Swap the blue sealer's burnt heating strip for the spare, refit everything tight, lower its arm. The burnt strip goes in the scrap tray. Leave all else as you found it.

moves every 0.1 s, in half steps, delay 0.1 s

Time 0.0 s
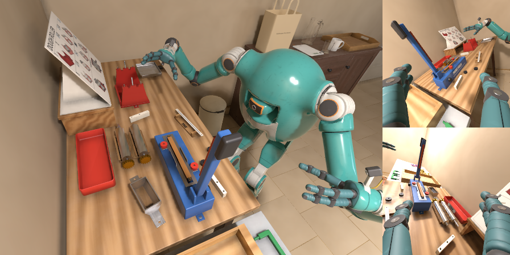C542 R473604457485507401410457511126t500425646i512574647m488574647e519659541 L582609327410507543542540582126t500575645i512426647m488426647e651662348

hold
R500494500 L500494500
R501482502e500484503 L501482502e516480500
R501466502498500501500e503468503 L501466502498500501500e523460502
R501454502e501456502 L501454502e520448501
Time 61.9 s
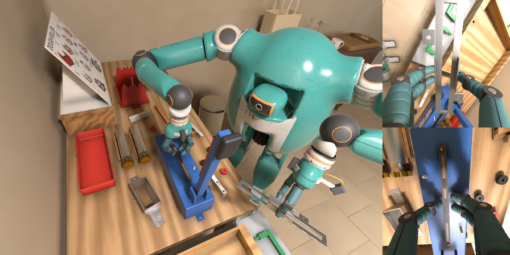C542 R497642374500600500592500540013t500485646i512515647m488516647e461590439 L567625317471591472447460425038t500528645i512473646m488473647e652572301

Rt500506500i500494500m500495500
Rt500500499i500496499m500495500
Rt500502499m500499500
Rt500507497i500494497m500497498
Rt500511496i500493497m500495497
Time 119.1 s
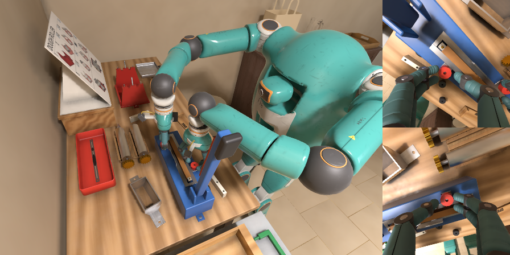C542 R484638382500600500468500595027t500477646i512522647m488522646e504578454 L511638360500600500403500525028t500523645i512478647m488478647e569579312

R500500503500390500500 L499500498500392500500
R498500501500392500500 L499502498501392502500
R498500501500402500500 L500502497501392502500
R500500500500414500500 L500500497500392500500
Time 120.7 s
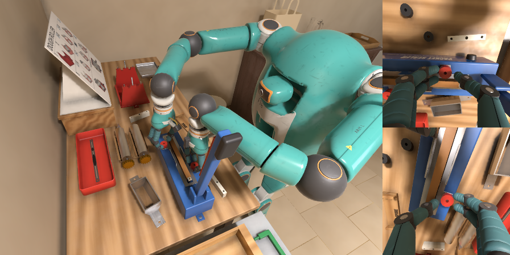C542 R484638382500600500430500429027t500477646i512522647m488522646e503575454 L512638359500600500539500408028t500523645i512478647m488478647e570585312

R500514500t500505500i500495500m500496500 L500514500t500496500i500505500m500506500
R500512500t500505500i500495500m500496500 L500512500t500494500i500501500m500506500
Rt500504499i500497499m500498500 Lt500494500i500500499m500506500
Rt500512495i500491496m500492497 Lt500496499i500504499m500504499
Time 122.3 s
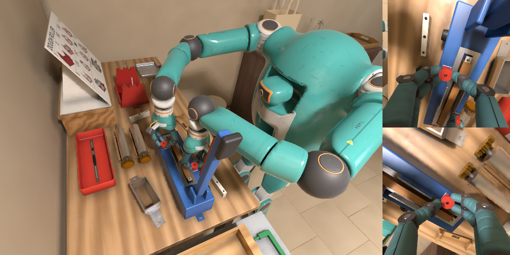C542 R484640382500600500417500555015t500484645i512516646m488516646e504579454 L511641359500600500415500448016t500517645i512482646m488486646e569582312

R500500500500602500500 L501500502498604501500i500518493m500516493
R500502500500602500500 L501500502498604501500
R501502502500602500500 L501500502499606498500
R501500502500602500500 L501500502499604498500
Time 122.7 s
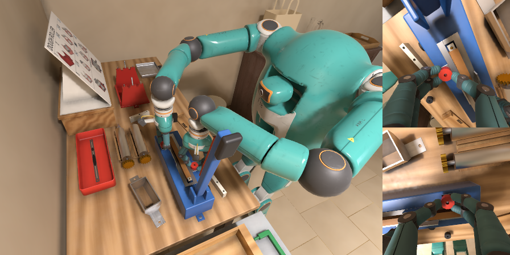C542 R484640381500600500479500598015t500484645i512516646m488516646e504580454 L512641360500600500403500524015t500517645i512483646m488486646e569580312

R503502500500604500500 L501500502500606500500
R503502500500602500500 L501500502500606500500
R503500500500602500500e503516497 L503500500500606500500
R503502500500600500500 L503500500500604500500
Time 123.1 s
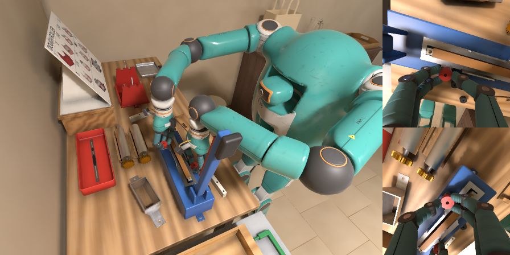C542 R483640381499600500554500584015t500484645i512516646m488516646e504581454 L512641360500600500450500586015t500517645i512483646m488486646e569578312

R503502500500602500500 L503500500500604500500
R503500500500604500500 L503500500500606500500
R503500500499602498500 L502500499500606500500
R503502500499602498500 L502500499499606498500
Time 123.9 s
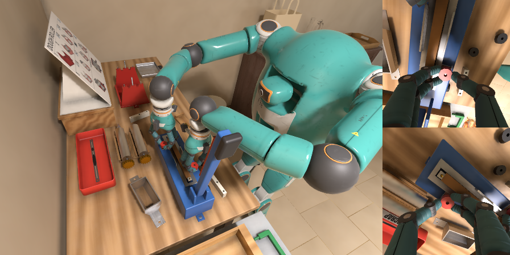C542 R483640382500600500586500449015t500484645i512516646m488516646e505586453 L512641359500600500587500549015t500517645i512482646m488486646e569575311

R504502499500602500500 L502502499499606498500
R503500497500602500500 L502502499500606500500
R503500497500596500500 L502500499500598500500
R502500499500558500500 L502500499499560498500
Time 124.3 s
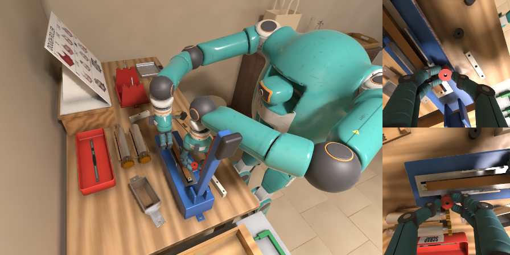C542 R483640383500600501518500402015t500484645i512516646m488516646e506589453 L512641359499600500594501465015t500517645i512483646m488486646e569574310

R502500499498522501500 L502502499499522498500
hold
L502500499500500500500
Rt500516493i500488496m500489496 Lt500485493i500514495m500512495
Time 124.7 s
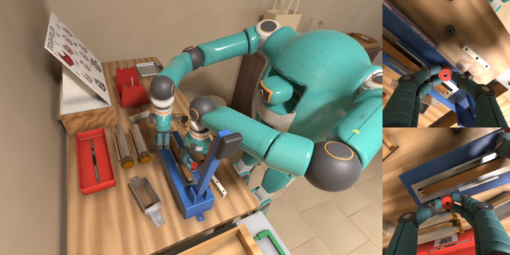C542 R483640383500600500508500400015t500484645i512516646m488516646e506589453 L512641359500600500590500456015t500517645i512483646m488486646e569574311

R500496497t500506498i500496499m500496499 L503496500t500495498i500505499m500504499
R500492497t500499500i500501500m500501500 L503492500t500501500i500499500m500499500
R502490499t500498500i500502500m500502500 L502490499t500502500i500498500m500498500
R502486499500492500500t500498500i500503500m500503500 L502486499500492500500t500503500i500498499m500497499
R502492499500454500500i500503500m500503500 L501490502500454500500t500503500i500498499m500498499
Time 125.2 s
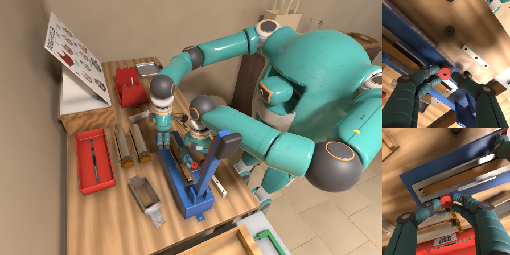C542 R484638382500600500511500401020t500480645i512518646m488518646e506588453 L512639359500600500591500458021t500519645i512479647m488483647e569573310

R499500498502414499500t500498500e499496498 L501498502500414500500
R497502500502396499500t500498500i500502500m500502500 L501502502500398500500t500502500i500499500m500496500
R499500498500392500500t500498500 L501500502501394502500
R499498498500392500500t500498500i500501500m500502500 L500498503501392502500t500501500
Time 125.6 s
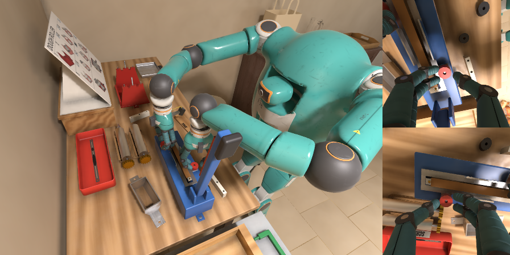C542 R483638382500600500566500425025t500479645i512521646m488520646e505587453 L513639359500600500598500518025t500522645i512478646m488480646e569574310

R502500499500392500500i500501500 L500502503500392500500
R502502499500392500500 L498502501500392500500
R502502499500392500500 L498500501501392502500t500501500
R502500499502392499500 L500500503501392502500
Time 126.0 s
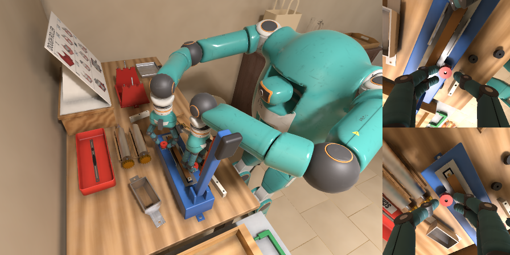C542 R483638382500600500600500497027t500477645i512522646m488522646e505584453 L512639359500600500555500584027t500522645i512478646m488479646e569575311

R502498499502390499500 L500500503500390500500
R500500500500392500500 L498500501500392500500
R501500502499392498500 L497502503500392500500
R501500502499392498500 L497500503501392502500
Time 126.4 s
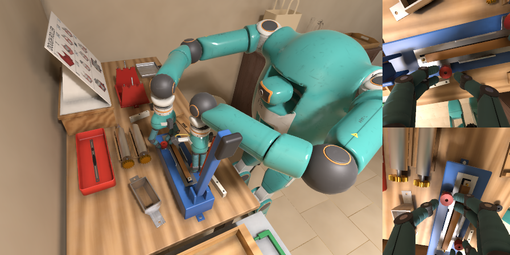C542 R484638382500600500563500578028t500477645i512522646m488522646e504581453 L512639360500600500466500594028t500523645i512478646m488479646e569576311

R502500499500392500500 L497500500501392502500
R502500499500392500500 L497500497500392500500
R501500502500392500500 L499500498500392500500e500498503
R500500503500392500500 L499500498500392500500
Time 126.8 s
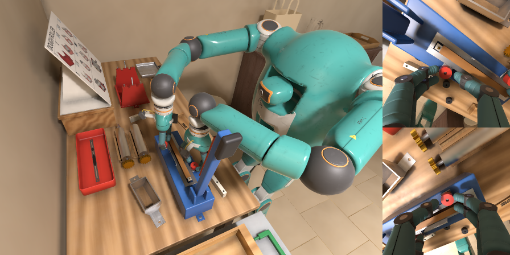C542 R484638382500600500486500599028t500477645i512522646m488522646e504579454 L512639360500600500408500540028t500523645i512478646m488479646e569577311

R501500502500392500500 L499500498500392500500
R501504502502392499500 L499504498501392502500
R500500503500390500500 L497500497501390502500
R498498501500392500500 L499498496500392500500
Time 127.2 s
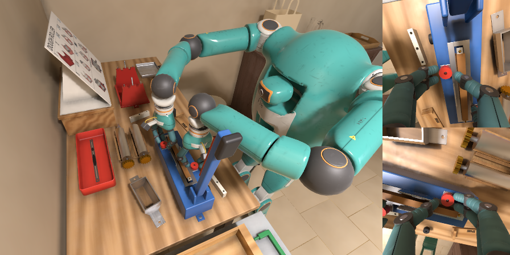C542 R484638382500600500424500565028t500477645i512522646m488522646e504578454 L511639359500600500405500470028t500523645i512478646m488479646e569578311

R500500503500392500500 L500500497500392500500
R501500502499392498500e498502501 L502500499500392500500
R498500501500392497500 L502500499501392502500
R498500501502392499500 L502500499501392502500
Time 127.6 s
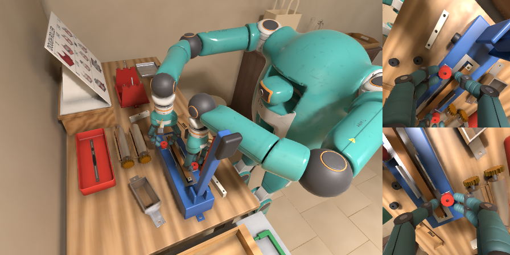C542 R484638382500600500402500479028t500477645i512522646m488522646e503577455 L511639359500600500467500406028t500523645i512478646m488479646e569580311

R499500498500392500500 L502500499500392500500
R499500498500392500500 L502500499500394500500
R498500501500398500500 L502500499500400500500
R498500501500438500500 L503500500500438500500
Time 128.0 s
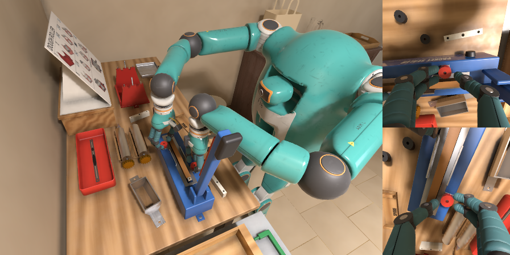C542 R484638382500600500439500420028t500477645i512522646m488522646e503576454 L512639358500600500536500407028t500523645i512478646m488479646e570582311

R500500500500478500500
L500500500501496502500
hold
hold
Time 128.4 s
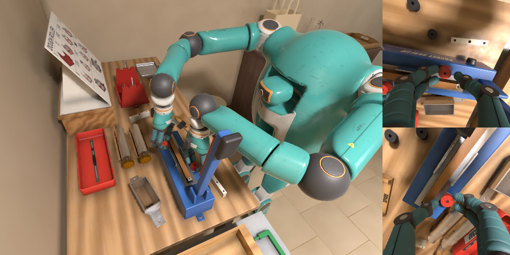C542 R484638382500600500455500411028t500477645i512522646m488522646e503576454 L512639358500600500553500415028t500523645i512478646m488479646e570583311

R500508500t500504500i500496500m500497500 L498508501t500497500i500503500m500503500
R498516501t500505500m500496500 L498516501t500496500i500504500m500504500
Rt500505500i500496500 Lt500496500
R500504500t500502500i500496500m500496500 L500504500t500496500i500504500m500504500
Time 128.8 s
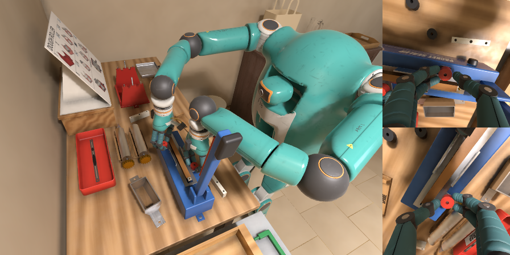C542 R484640383500600500455500411021t500481645i512519646m488519646e503577454 L512641359500600500553500415022t500520645i512481646m488481646e570584311

Rt500499500i500501500m500496500 Lt500501500i500499500m500504500
Rt500502500i500499500m500501500 Lm500504500
Rt500510497i500493498m500495498 Lt500495498i500503499m500502499
R500502500500506500500t500517493i500488496m500490496 L500500500499508498500t500486496i500510497m500508497
R502500499500542500500i500488496m500489496 L500500500499544498500t500486495i500510497m500509496
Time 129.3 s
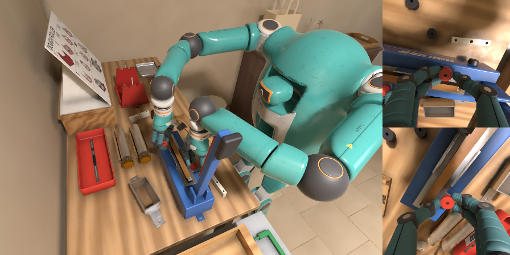C542 R484640383500600500454500411018t500482645i512518647m488518646e503577454 L512641359500600500552500415019t500519645i512481646m488484646e570584311

R502500499500582500500t500516493i500487495m500488496 L498500501499584498500t500487495i500511497m500510496
R502500499498600501500t500517492i500487495m500487495 L498500501500604500500t500485494i500513496m500511496
R502500499498602501500 L498500501500606500500t500484493m500512495
R500500497500604500500t500516493 L498500501499606498500i500514495m500512496
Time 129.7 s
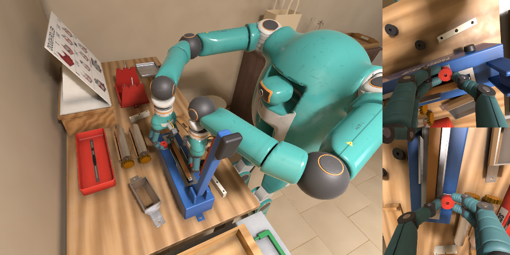C542 R484640382500600499408500461016t500484645i512517646m488518646e503578455 L511641359500600500482500402016t500517645i512482646m488485646e569582312

R499500498500604500500t500514494i500489496m500489496 L498500501499606498500
R500500500500604500500 L500500503500606500500
R500500500500604500500e502512499 L500500503500606500500
R500500500500604500500t500515494m500488496 L500500503499606498500
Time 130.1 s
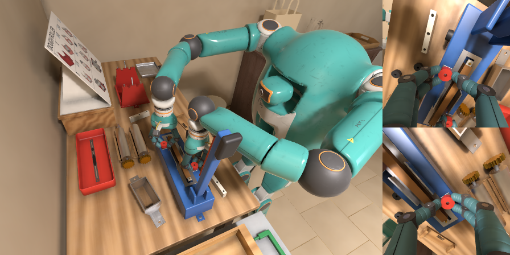C542 R484640382500600500407500538017t500483645i512517646m488518646e504579454 L511641359500600500417500444016t500517644i512482646m488485646e569580312

R500500500500604500500t500514494m500489496 L501500502499606498500t500483493i500515495m500512495
R500500500500604500500t500515494m500488496 L501500502500608500500m500513495
R500500500501602502500t500517493i500487495m500487495 L501500502500606500500
R500500500501602502500t500519491i500485494m500485494 L501500502500606500500
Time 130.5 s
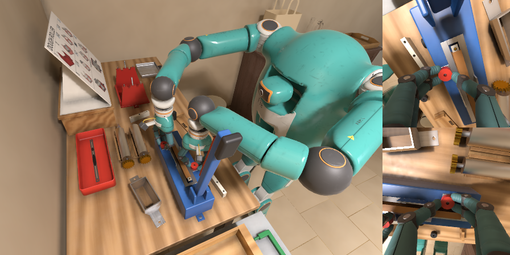C542 R484640381500600499452500588017t500483645i512517646m488517646e504581454 L511641360500600500401500511016t500517645i512482646m488485646e569579312

R500500500500604500500t500520491i500484494m500484494 L501500502500606500500
R500500500499604498500 L503500500500606500500
R500500500500604500500i500485494 L503500500500606500500
R500500500500604500500 L503500500500606500500
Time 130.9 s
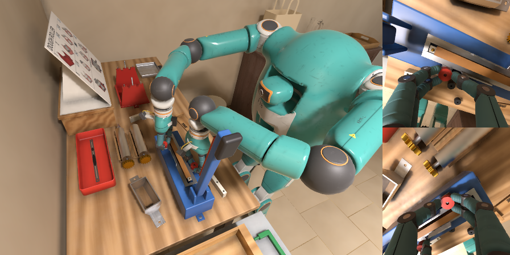C542 R483641381500600500537500593016t500483645i512516646m488516645e504582453 L512641360500600500447500585016t500517645i512482646m488485646e569577311

R500500500500602500500 L502500499500606500500
R501500502500602500500e503516497 L502500499500606500500
R503500500500604500500 L502500499500606500500
R502500499500604500500 L502500499500606500500
